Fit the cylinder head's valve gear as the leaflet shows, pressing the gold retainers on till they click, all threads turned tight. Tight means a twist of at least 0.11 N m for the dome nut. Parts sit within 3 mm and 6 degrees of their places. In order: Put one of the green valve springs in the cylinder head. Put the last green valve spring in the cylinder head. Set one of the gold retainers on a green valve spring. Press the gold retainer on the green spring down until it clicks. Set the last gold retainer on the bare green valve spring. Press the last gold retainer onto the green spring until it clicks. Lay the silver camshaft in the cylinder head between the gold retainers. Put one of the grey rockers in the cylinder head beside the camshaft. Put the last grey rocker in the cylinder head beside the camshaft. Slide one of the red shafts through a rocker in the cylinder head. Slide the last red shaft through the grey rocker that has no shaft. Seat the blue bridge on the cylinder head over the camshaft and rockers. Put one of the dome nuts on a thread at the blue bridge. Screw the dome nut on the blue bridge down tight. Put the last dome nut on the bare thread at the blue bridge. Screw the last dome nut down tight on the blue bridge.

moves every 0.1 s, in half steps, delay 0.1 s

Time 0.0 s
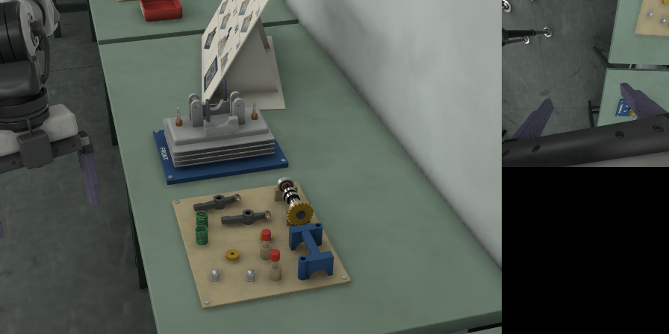C533 R439633437510599488586498551110e411605527

hold
R500494500
R500480500e500482500
R500464500e500464500
R500452500e500454500
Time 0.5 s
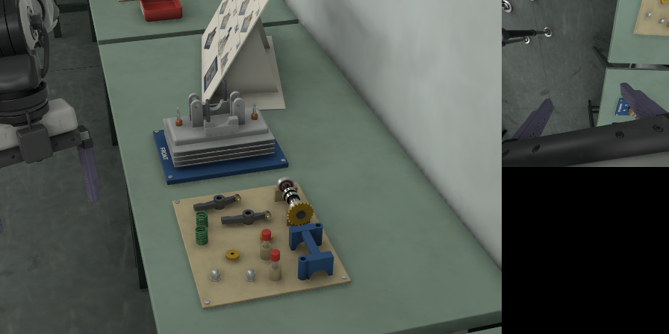C533 R439630437510599487586498551110e411604527

R500450500e500452498
R500454500e500454500
R500466500e500460502
R500484500e500476502
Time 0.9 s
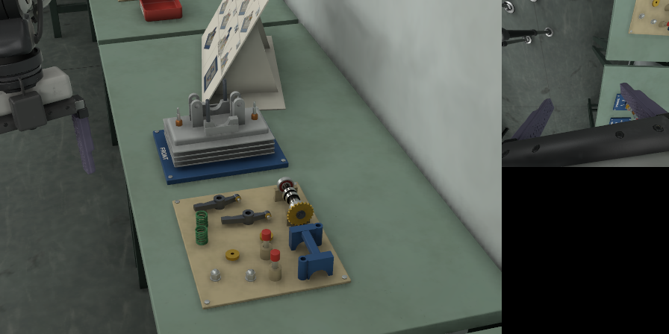C533 R439620437510599487586498551110e411594527

hold
hold
R500498500
hold
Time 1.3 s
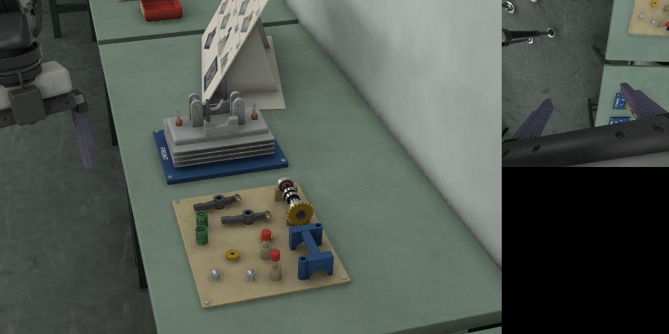C533 R439619437510599487586498551110e411591527

hold
B505497500
B516491500
B529484500
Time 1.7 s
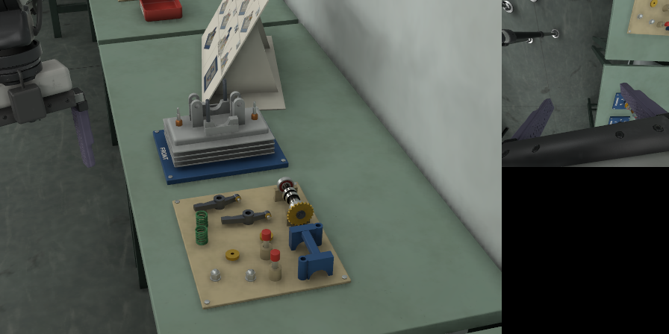C533 R440618437510599488586497551110e412591527

B539477500
B547473500
B551471500
B552471500
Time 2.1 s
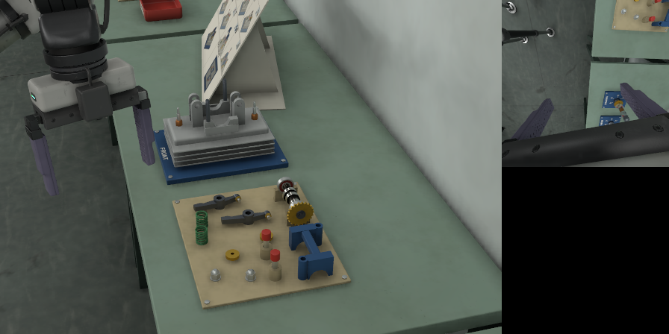C533 R464619439510599488586498551110e436591529

B548472500
B541476500
B531482500
B519490500
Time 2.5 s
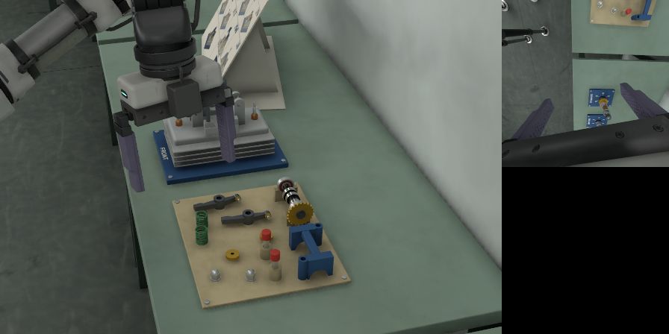C533 R486619441510599487586498551110e457591531

hold
hold
hold
hold
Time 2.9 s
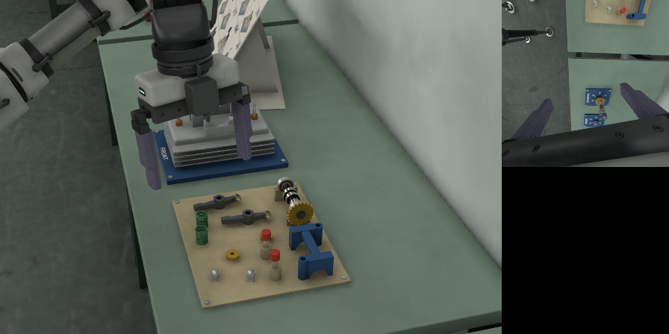C533 R486619442510599487586498551110e459591532

hold
hold
hold
R498512512502506500497
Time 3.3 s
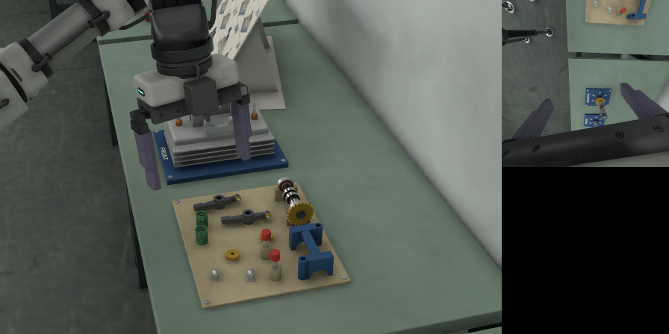C533 R487619442510599487586498551110e459591532

R496528529506514499490
R495544549508524499500
R491556564512532498483
R491566574514538498500e466536554
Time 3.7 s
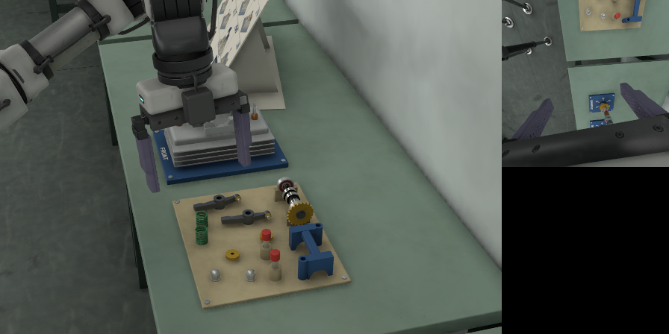C533 R486626449509599491592495540106e457595536

R492570578514540498486e450522558
R490570578514540498500
R490570578516540498493e451532552
R492570578516540498500e449534548
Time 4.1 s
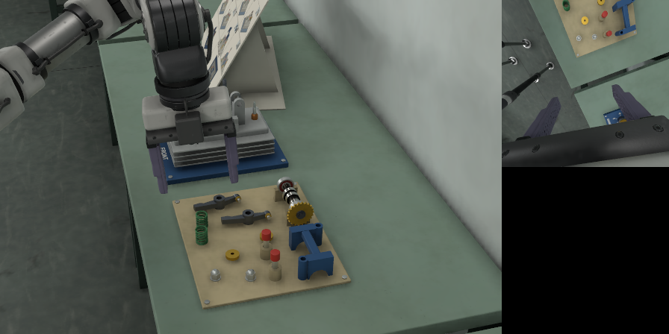C533 R484641466510600499599490510079e448602548

R492568578514538498492e446540547
R491568576514538498500
R493570576514540498493
R493570576516540498500
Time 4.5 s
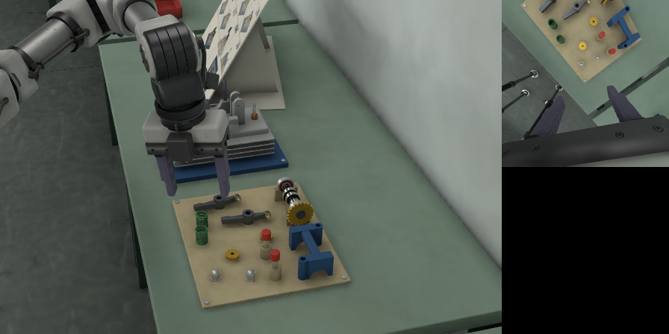C533 R482658485512599507597490476063e433614560

R493568576516540496492
R491568576514540496500
R492568578514538498493
R493570576516538498500
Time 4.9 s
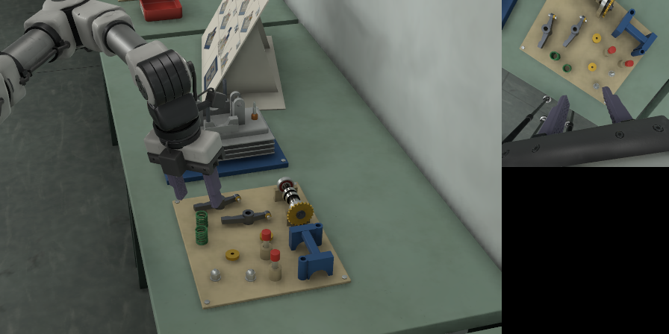C533 R480671500517598512587491451049e422621566

R495568576516540498493
R495566574514538496500
R494560568514536496497
R496548551512528498500
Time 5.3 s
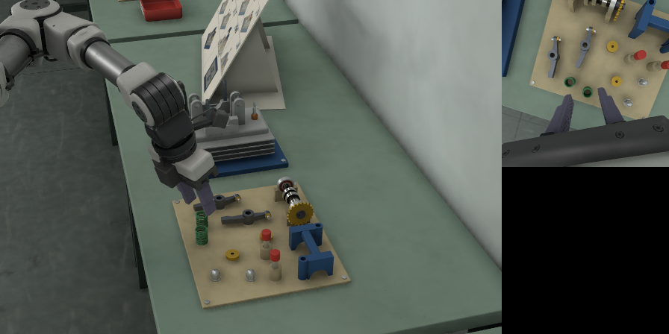C533 R479686516523596517570496428038e404626570

R497532535508518499500
R499516518504510499500
hold
hold
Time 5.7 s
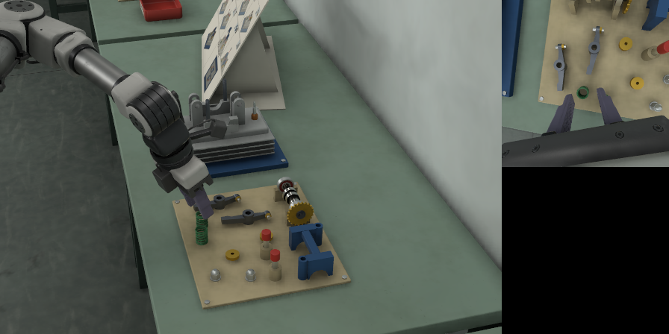C533 R478692523526595519560500420038e395627571

R500500500
R500502502
R501510506500498500500
R501520510e498514498
R501524508e498518498
R501524504500500502500e502514500
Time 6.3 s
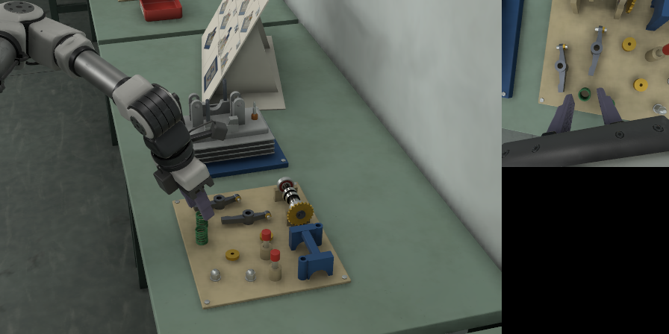C533 R478695524526595520561500421038e395630571

R502518502e506510499
R502514502
hold
R500502500
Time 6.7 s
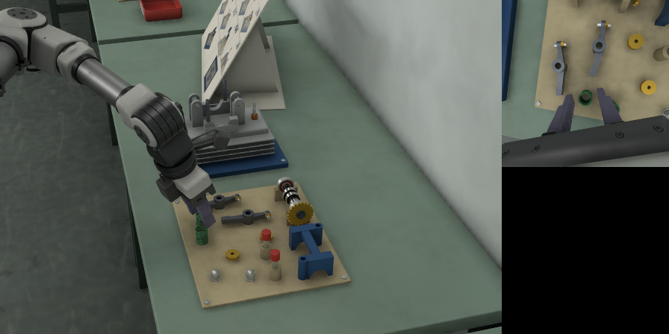C533 R478699525525595520561501421038e395631571

R500500500500500500462
hold
hold
hold
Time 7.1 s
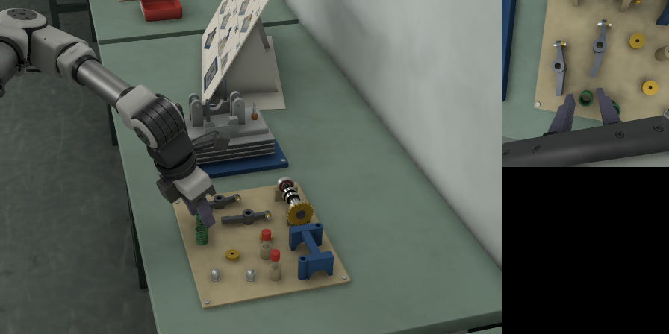C533 R478699525525595520561501421022e395631571

hold
hold
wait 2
R500484500
R499466504
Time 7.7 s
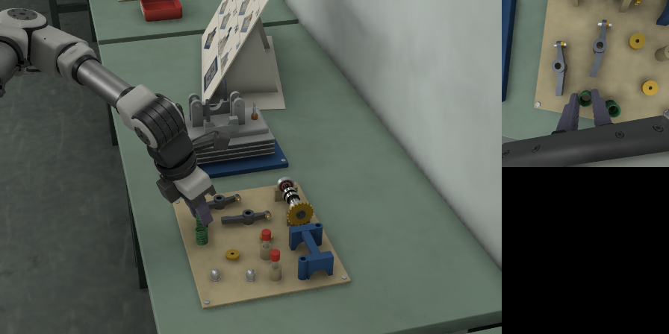C533 R478699525525595520561501421021e395631571

R494460525
R489462550
R483462575e426476495
R478462594e414478491
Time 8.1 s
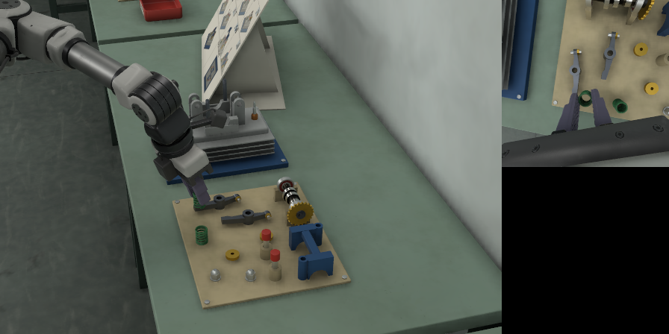C533 R477690532525595520561501421021e390626571

R477462601e419478486
R477460601e427480485
R477460601
R477460601
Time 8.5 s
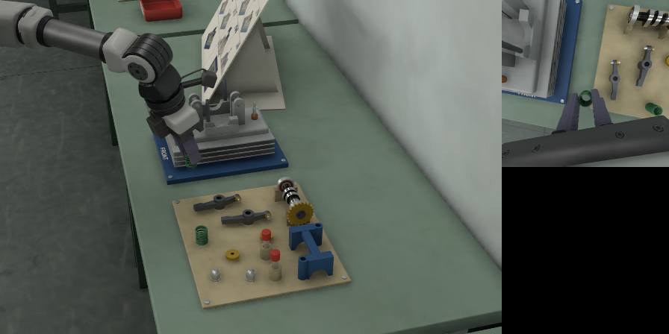C533 R471680556525595519561500421021e369621567

R476464599
R478462598
R478466598
R480470592
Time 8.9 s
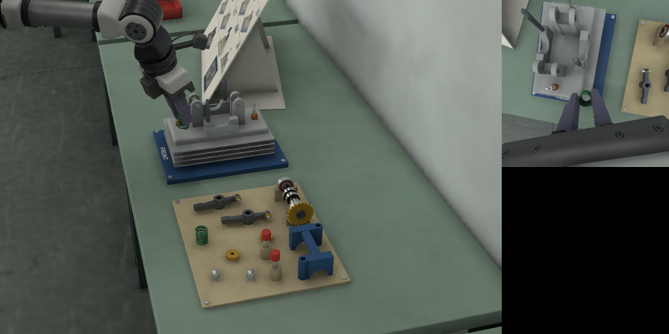C533 R465672578525595519561500421021e361618564

R483488573
R487504550
R494508525
hold
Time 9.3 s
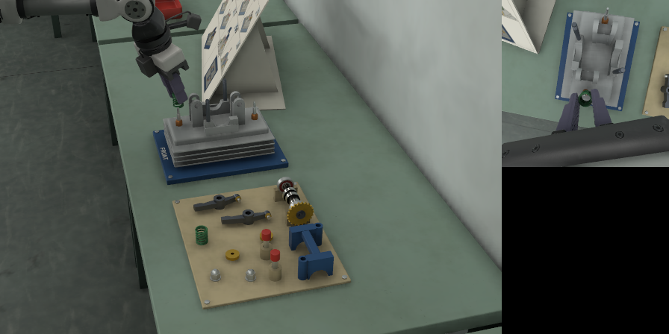C533 R462671589525595519561500421021e359618563

hold
hold
hold
R500508500e496514501
R500516500502500500500e496518501
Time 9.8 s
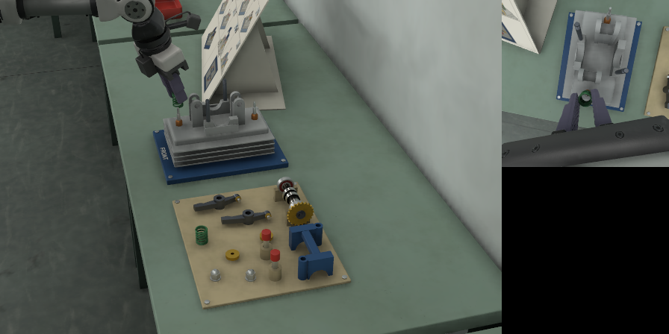C533 R462671589525595520561501421021e359618563

R500526500e498514500
R500534500
R502534500
R502532500
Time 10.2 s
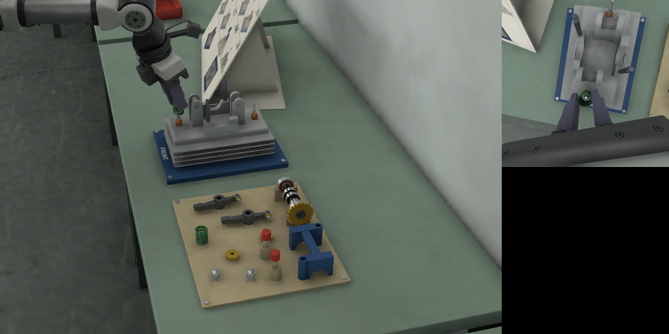C533 R462677589525595521561501421021e359622564

R500524500
R498518500
R500510500
hold
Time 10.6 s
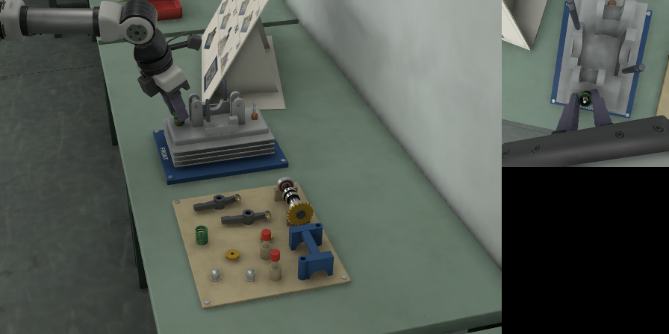C533 R462682589525595521561501421021e359624564

hold
R500502500500500498511
hold
hold
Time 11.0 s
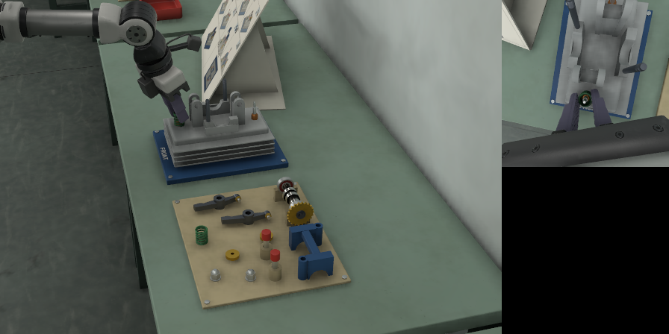C533 R462683589526594521561501421021e358625564

hold
hold
hold
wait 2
R498482498
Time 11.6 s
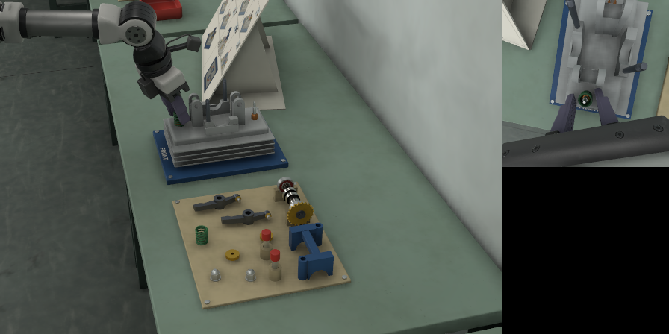C533 R462683589526594521561501421032e358625564

R497466492
R500462474498500502500
R507470450499502504500
R515480423497504505500
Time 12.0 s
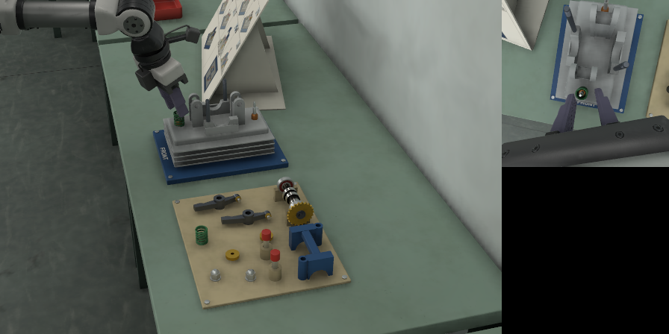C533 R463676584524595520560501420032e359620564

R520494404497504505503
R523504395497504505500
R522512393497504505504e543498514
R521518396497504507500e551502517
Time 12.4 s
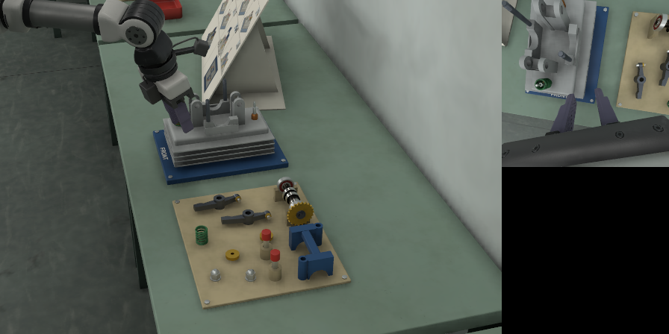C533 R467676565522596517558501419032e363617565

R523518395495506505505e559502515
R522518393495506505500e565504516
R520520394497504505500
R521526396497504505500
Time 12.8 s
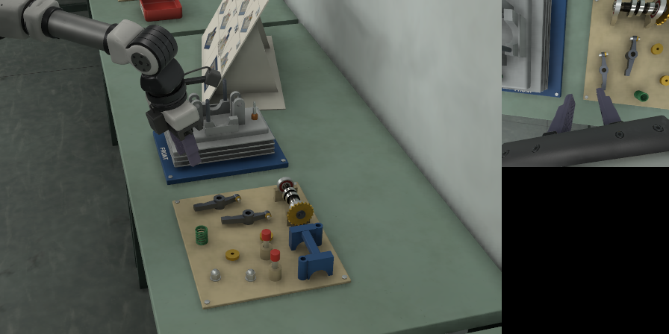C533 R472680542519597514555501417037e376618569

R521534400497506505500
R520542406497506505500
R517548414497504505500
R514542435496502503500
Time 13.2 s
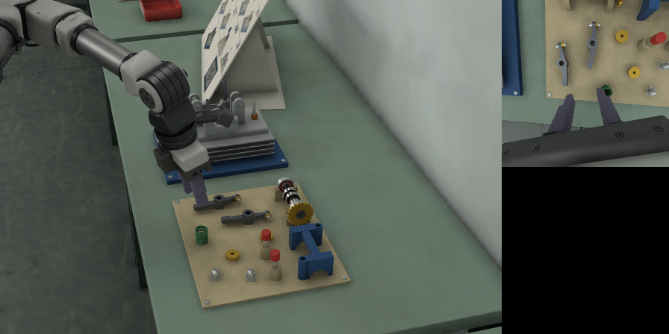C533 R477688521516598512552501415037e395620570

R510530456
R505514479
R501504494
Re498510500
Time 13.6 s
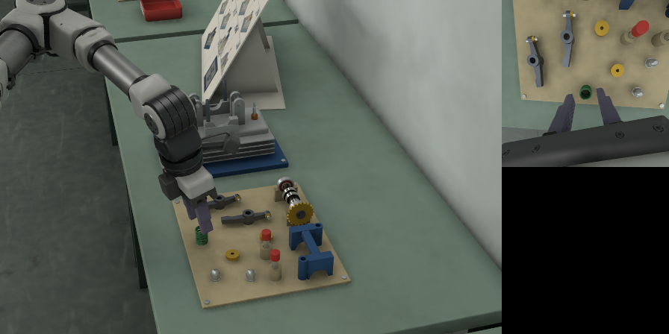C533 R479693513516598510552501415037e406623570

hold
hold
R500514502498502502500
R503528504
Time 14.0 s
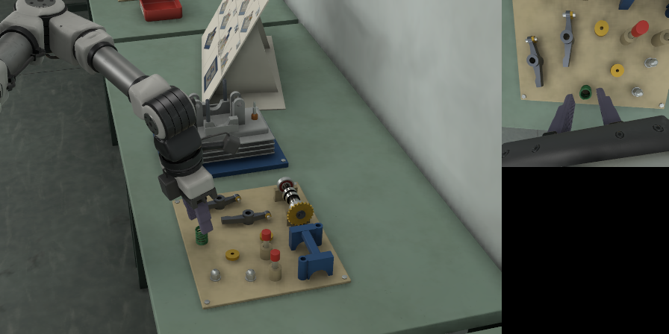C533 R479693513516598510552501414037e406625570

R503530504
R502522502
hold
hold
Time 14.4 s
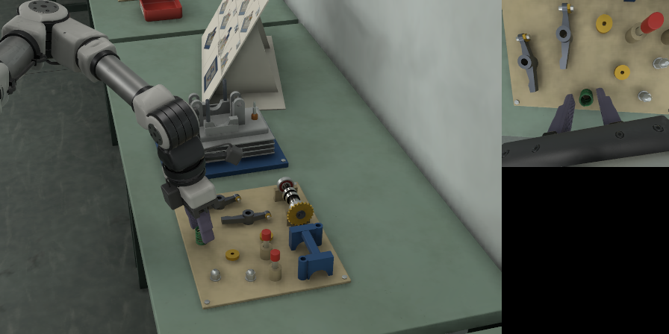C533 R479699514515598509551501414037e406627570

R500500500500500500463
hold
hold
hold
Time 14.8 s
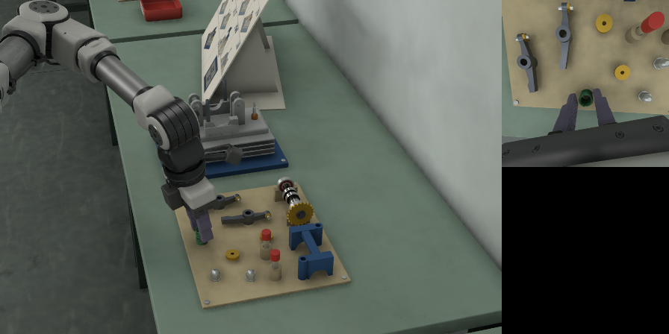C533 R479699514515598509551501414021e406628570

hold
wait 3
R500484500
R501468504
R506462525500502502500
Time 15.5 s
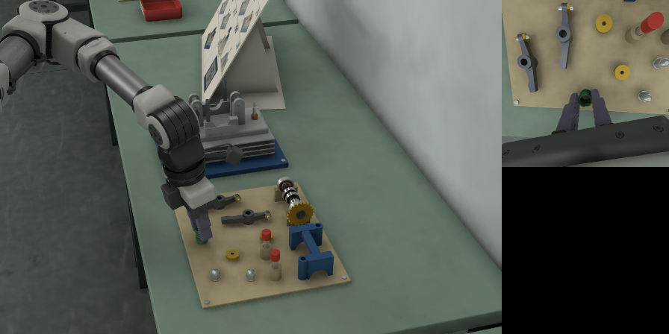C533 R479698514515598509551500414021e406627570

R514464551
R522464576
R526464591500502498500
R529466597e462490502
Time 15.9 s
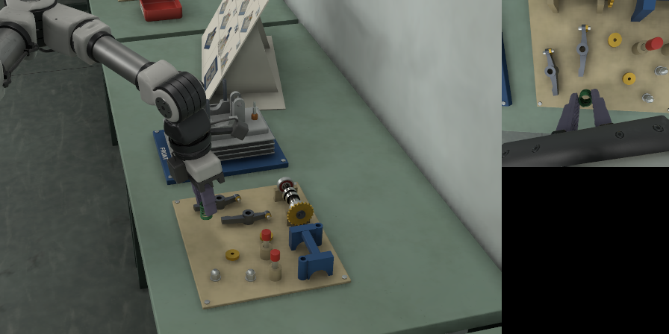C533 R482689526514599509550501413021e398621570

R529466599500502500500e476492500
R529466599502502500500e480492501
R527466601502502500500
R527466599
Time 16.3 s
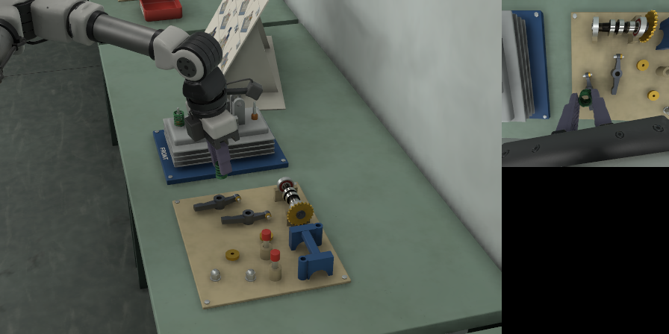C533 R488682545515599509549500413021e394619570

R529466599500502500500
R529466599
R529466599502502498500
R527466599502502498500
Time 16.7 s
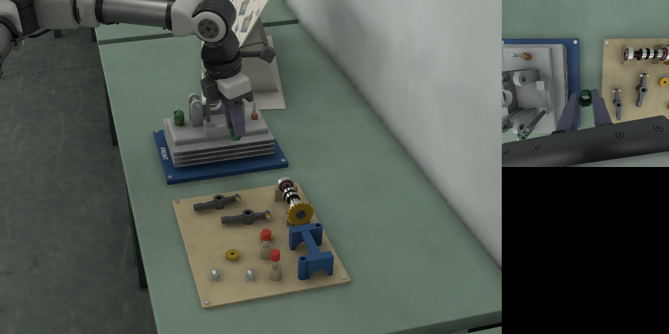C533 R494673569515599508547500412021e396617570

R527468599502502500500
R526476595502502500500
R525490587502502500500
R517512558
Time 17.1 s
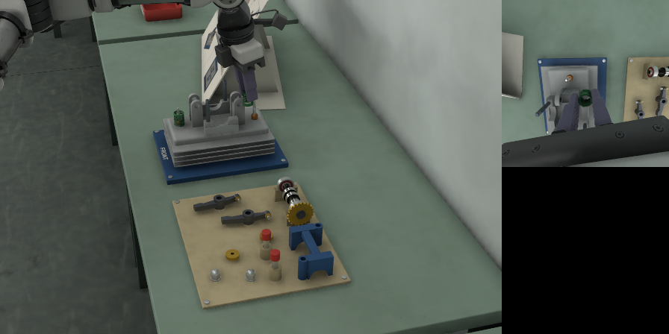C533 R499668588515598508546500411021e401616570

R508530527
R503524508
hold
R500502498
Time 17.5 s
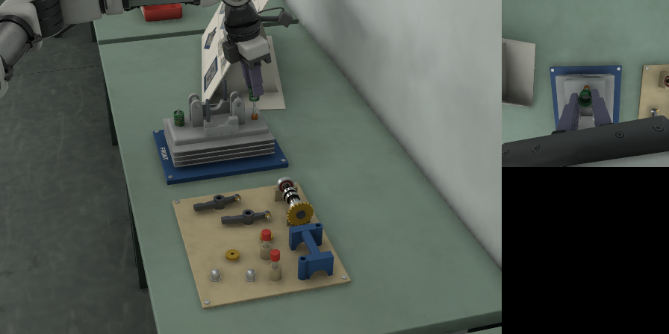C533 R501671596516598509545501411021e404618570

hold
hold
R500500500
R500504500
R500512502498502502500
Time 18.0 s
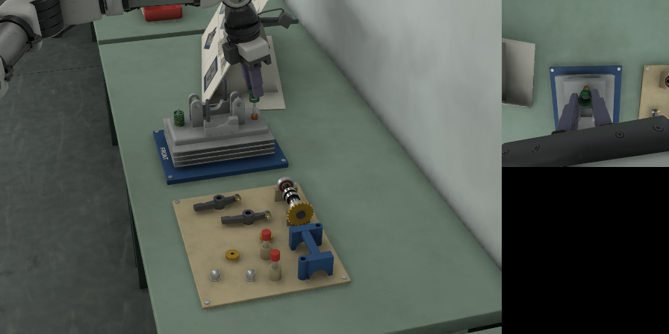C533 R501672596516598509546501411021e404618570

R500522502
R502530500498500500500
R500532500
R500530500
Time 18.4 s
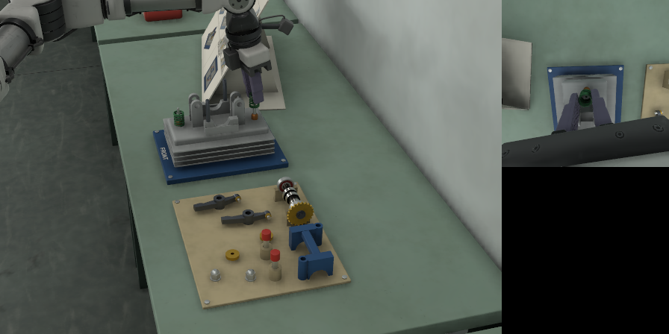C533 R501676596515599508545500411021e405620570

R500526500
R500520500
R500512500
hold
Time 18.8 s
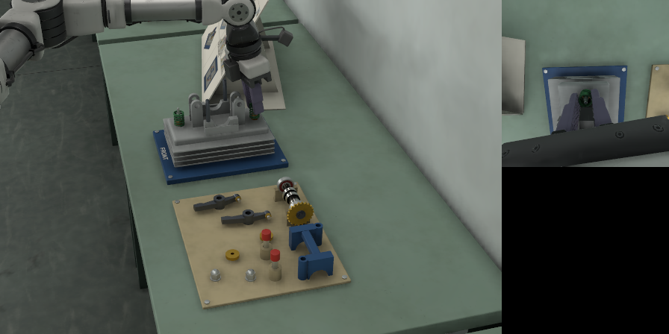C533 R501682596515599508545500411021e405623570

hold
R500500500500500500511
hold
hold
hold
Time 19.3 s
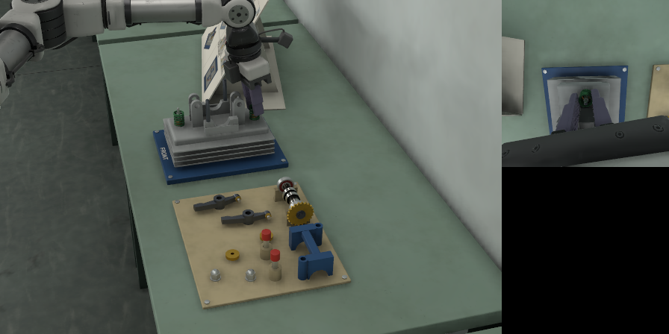C533 R501682596515599508545500411027e405623570

hold
hold
R500482500
R498462498
R498444498
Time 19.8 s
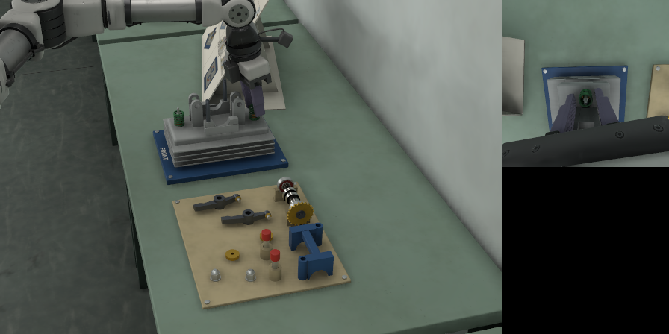C533 R501680596515599508545500411032e405621570

R497438492
R501450464502502498500
R504470431502504498503
R506498408501506496500
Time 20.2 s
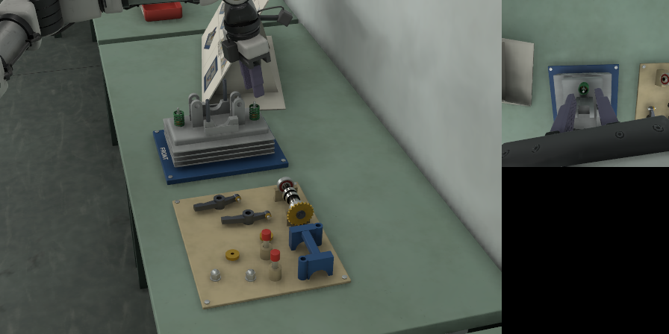C533 R501669590516598508544501410032e403616570

R507518398503506493504e484512502
R506528394503506493500
R506526392501506494500
R506526392501508494500
